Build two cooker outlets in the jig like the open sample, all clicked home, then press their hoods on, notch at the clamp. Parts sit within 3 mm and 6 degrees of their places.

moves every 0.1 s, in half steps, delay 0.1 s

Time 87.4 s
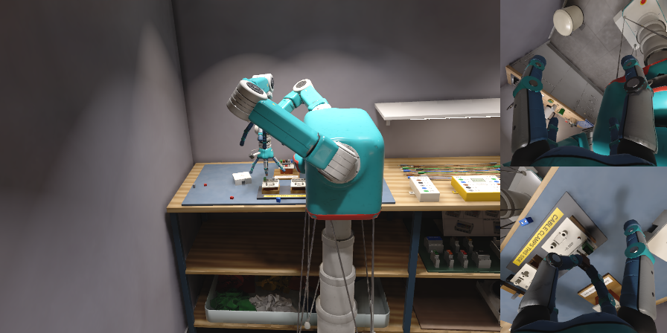C522 R508689697500600500509500600011t500489621i576500622m500513622r415500618e560602731 L505613576494587450509550586126t500573623i573500623m500427623r427500623e494565532

hold
hold
hold
hold
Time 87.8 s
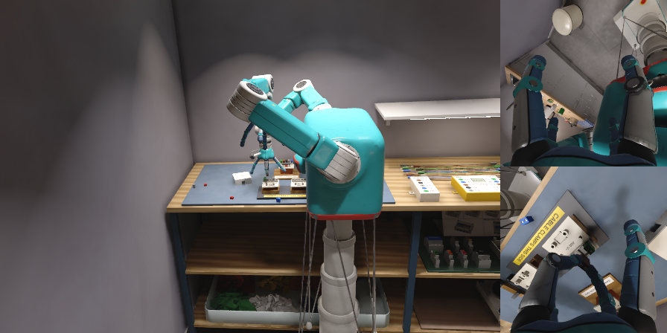C522 R508690697500600500509500600011t500489621i576500622m500513621r415500618e561602731 L505613576494587450510550586126t500573623i573500623m500427623r427500623e495565532

hold
hold
hold
hold
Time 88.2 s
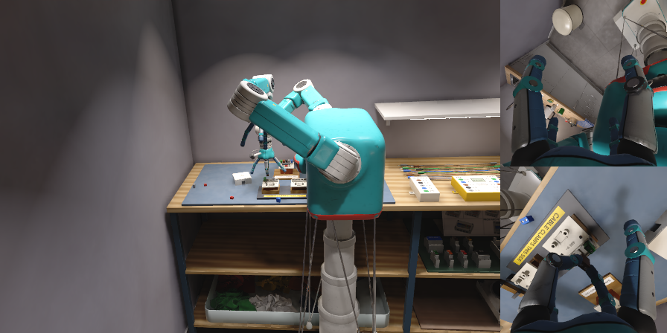C522 R508690697500600500509500600011t500489621i576500622m500513621r415500618e561602731 L504613576494587450510550586126t500573623i573500623m500427623r427500623e495565532

hold
Rt500531472m500458451
hold
R500504498502500498500
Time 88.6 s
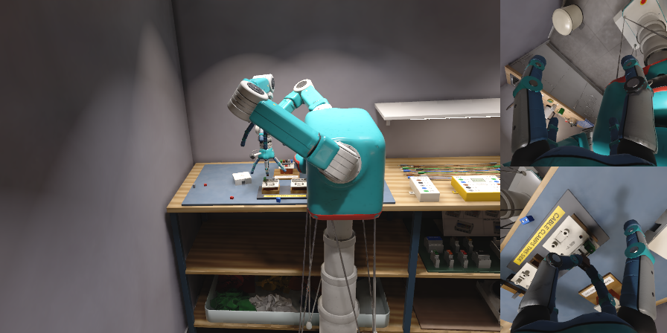C522 R508690697500600500509500600011t500489621i576500622m500513621r415500618e561602731 L505613576494587450510550586126t500573623i573500623m500427623r427500623e495565532

R498514498504500499500
R498522498504500499500
R500524500
R500520500
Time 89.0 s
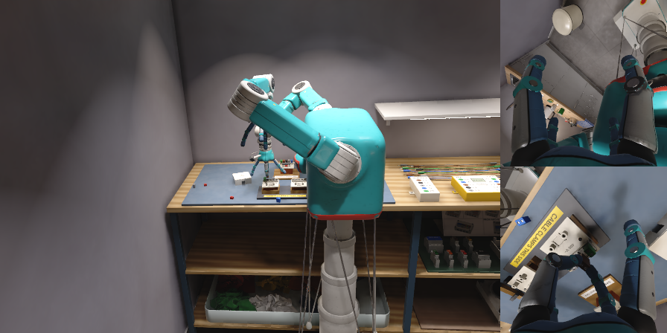C522 R508693696501600502509498600011t500489621i576500622m500513621r415500618e559604731 L505613576494587450510550586126t500573623i573500623m500427623r427500623e495565532

R502516500
R502514500
R500512500
hold
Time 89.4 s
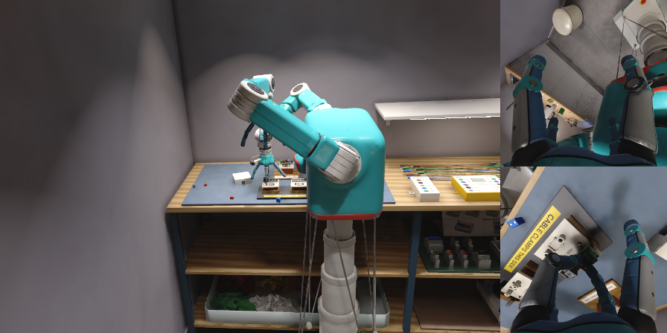C522 R508697696501600502509497600011t500489621i576500622m500513621r415500618e557606731 L505613576494587450510550586126t500573623i573500623m500427623r427500623e495565532

hold
hold
R502510500
R504518501
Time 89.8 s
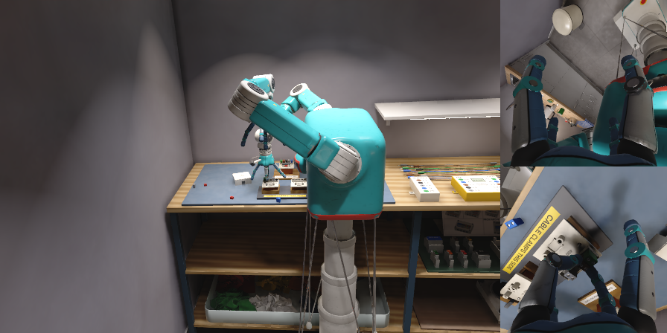C522 R508698696501600503509497600011t500489621i576500622m500513621r415500618e557606731 L505613576494587450510550586126t500573623i573500623m500427623r427500623e495565532

R504524501
R506528503t500532471m500458453
R504526503
R504522503
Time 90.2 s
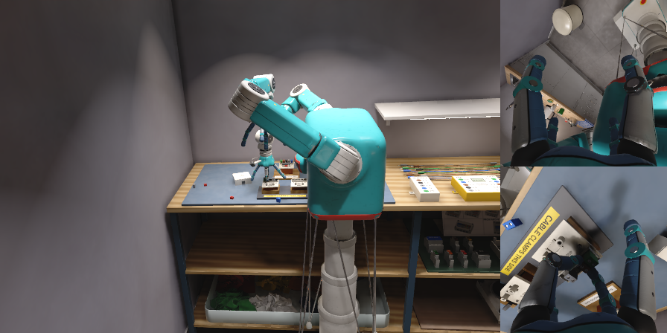C522 R508699696500600503509497600010t500490620i576500622m500514621r415500618e557607731 L505613576494587450510550586126t500573623i573500623m500427623r427500623e495565532

R504510503
R502498502
R502494500
R502492500
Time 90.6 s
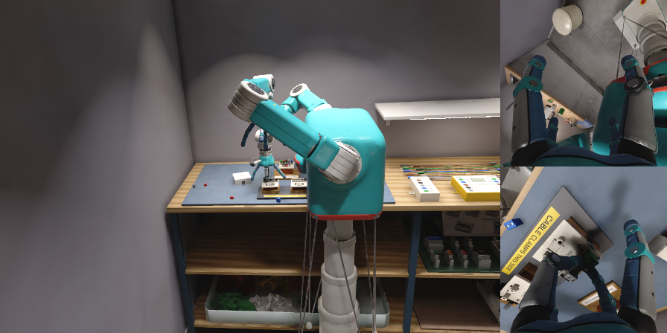C522 R508698696501600503509497600010t500490620i576500622m500514621r415500618e557607731 L505613576494587450510550586126t500573623i573500623m500427623r427500623e495565532

R502492500
hold
hold
R500496500
